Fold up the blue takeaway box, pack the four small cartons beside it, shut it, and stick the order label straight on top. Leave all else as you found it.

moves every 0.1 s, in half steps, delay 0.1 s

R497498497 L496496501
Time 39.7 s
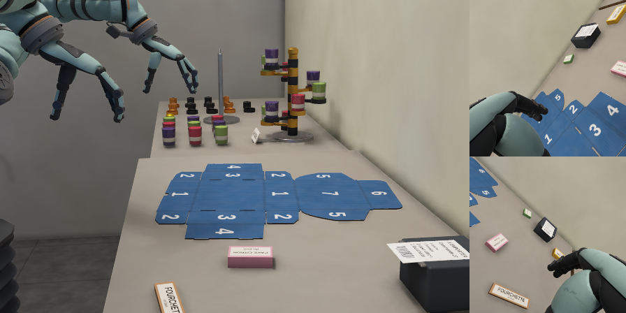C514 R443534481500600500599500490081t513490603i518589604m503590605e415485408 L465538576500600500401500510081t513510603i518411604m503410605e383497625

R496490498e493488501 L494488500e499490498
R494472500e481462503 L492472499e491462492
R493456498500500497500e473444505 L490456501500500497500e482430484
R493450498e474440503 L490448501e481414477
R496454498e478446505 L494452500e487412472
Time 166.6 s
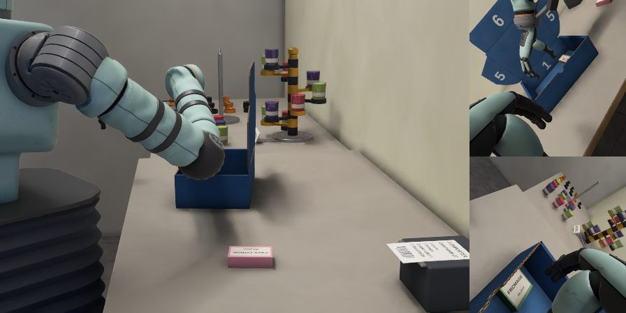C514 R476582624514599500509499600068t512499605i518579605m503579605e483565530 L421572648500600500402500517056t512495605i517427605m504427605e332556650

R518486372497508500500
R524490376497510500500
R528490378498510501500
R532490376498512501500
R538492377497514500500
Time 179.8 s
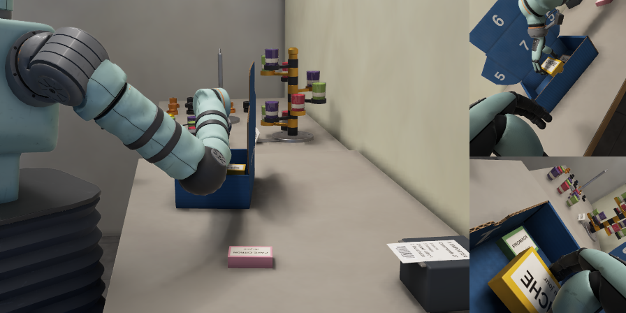C514 R491596617514599499507500600054t513506605i518572606m503573605e483569523 L421572648500600500402500517056t512495605i517427605m504427605e331556650

R500526497
R500514497
R499504498
hold
hold
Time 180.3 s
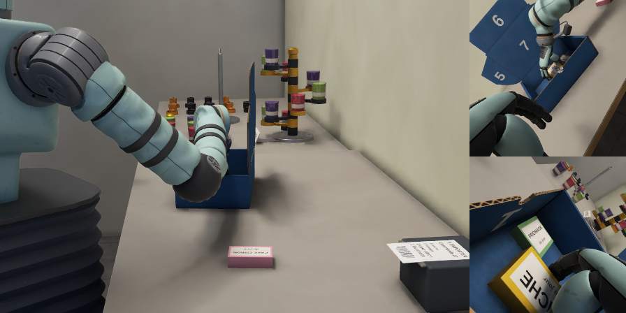C514 R491604617514599499507500600054t513506605i518572605m503573605e481572522 L421571648500600500402500517056t512495605i517427605m504427605e331556650

R500498497t500503500i500498500m500499500
Rt501500500i501500500m501500500
Rt500499500i500501500m500501500
Rt500498500i500502500m500502500
Rt500498500i500502500m500503500
Rt500497500i500503500m500503500
Ri500504500m500504500
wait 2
Rt500499500
R499494498
R499492498
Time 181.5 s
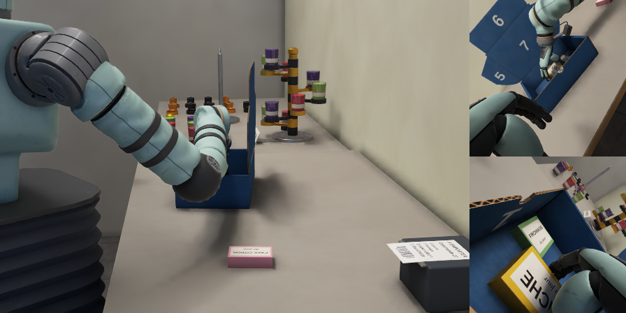C514 R491604617514599499507500600064t513501605i518578605m504578605e481572522 L421572648500600500402500517056t512495605i517427605m504427605e332556650

R499480496
R499458496
R497436497
R495416494
R491414474
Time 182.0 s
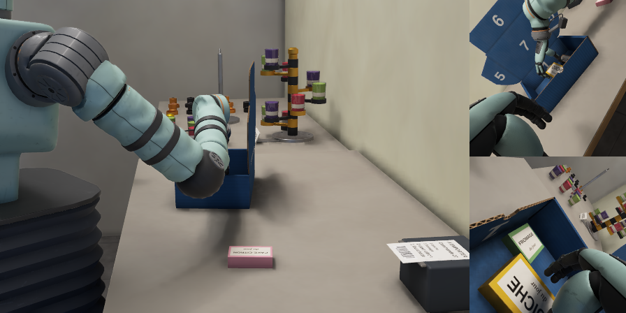C514 R490596617514599499507500600065t513500605i518578605m504578605e482569523 L421572648500600500402500517056t512495605i517427605m504427605e332556650

R487428443
R486446415
R491464390
R499476378e515508399
R508482373e508502389
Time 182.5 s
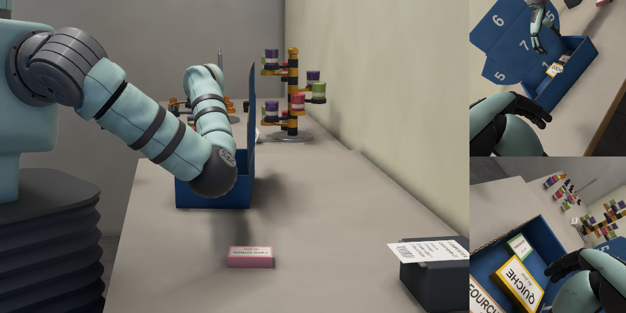C514 R488579600515599500507499600065t513500605i518578605m504578605e488567512 L421572648500600500402500517056t512495605i517427605m504427605e332557650

R517486374498498501500e505492381
R526492376e497486375
R532498376e483484374
R535504377e467482374
R538510377e452484378
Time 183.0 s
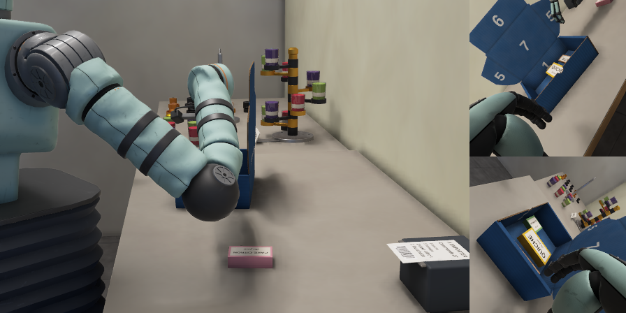C514 R492576570514599500506499600065t513500605i518578605m504578605e488566478 L421572648500600500402500517056t512495605i517427605m504427605e332557650

R536514378e439486387
R532520379e426492400
R529526379e417496413
R522532380e410500427
R515536381e406502441
